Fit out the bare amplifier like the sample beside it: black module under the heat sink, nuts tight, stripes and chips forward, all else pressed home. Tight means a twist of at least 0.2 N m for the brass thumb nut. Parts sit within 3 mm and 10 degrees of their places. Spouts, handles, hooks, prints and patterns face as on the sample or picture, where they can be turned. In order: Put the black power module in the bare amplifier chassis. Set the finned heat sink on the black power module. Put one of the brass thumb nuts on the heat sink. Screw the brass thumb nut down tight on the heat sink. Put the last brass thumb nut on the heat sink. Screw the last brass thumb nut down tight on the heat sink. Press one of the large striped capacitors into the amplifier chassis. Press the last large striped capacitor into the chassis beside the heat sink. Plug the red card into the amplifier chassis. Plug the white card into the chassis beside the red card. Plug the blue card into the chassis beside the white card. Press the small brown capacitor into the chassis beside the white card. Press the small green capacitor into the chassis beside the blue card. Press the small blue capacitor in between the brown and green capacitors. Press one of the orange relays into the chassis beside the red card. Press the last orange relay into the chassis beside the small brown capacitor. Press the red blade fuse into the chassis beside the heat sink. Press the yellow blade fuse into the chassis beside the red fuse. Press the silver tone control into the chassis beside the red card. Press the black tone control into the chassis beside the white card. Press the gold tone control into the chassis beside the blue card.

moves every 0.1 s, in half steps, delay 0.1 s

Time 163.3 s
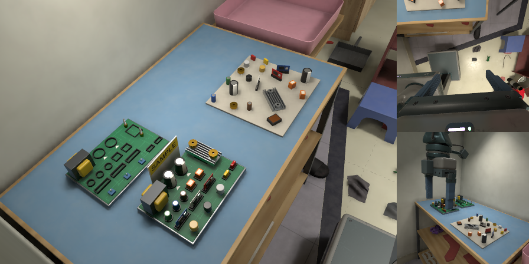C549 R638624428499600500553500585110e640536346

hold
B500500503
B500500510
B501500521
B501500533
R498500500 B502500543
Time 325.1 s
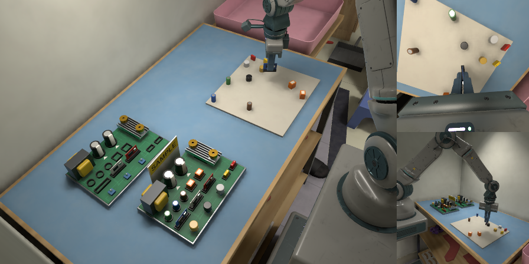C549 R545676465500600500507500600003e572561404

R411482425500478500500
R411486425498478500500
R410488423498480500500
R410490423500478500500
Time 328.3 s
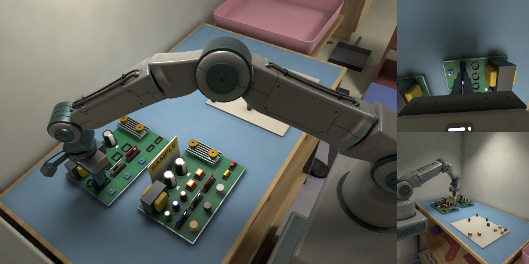C549 R421682366500600500418500558003e504593365

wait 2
R500506502
R500512502
R500514502
R502510500
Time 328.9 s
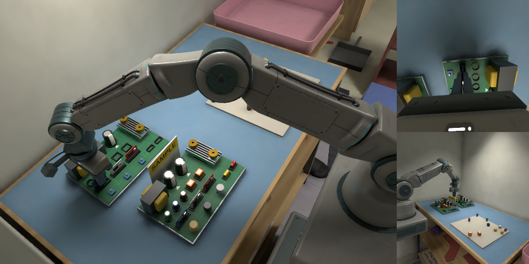C549 R421684366500600500418500558003e504594365

R500508500
R500508500
hold
hold
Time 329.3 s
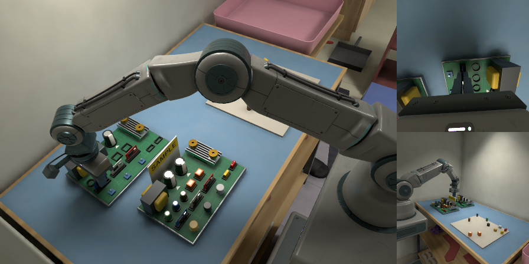C549 R422685366500600500418500558003e503594365

R500514500
R500522500
R500528500
R500528500
R500526500
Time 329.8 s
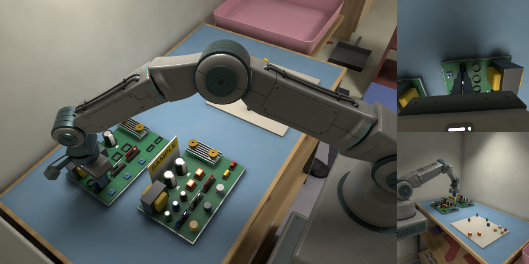C549 R422686366499600500419499558003e503595365

hold
hold
R500514500
R500504500
R500498500
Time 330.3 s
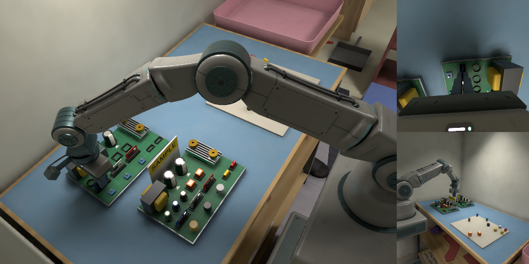C549 R422686366499600500419499558003e503595365

R500496500
hold
hold
R500496500500500500510
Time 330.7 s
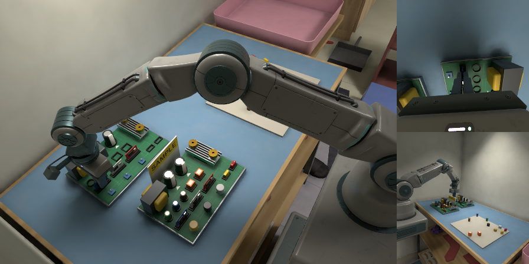C549 R422686366500600500418500558003e503595366

R500496500500500500508
hold
R500500500
R500492500
